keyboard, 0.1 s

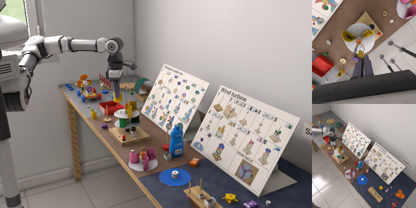R -178 490 1424, 1 100 -1, -3 -1 -100, 4. Base. Camera 698, 0 35 94, 100 0 0

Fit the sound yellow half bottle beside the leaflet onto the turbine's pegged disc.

> f10 w1 z2
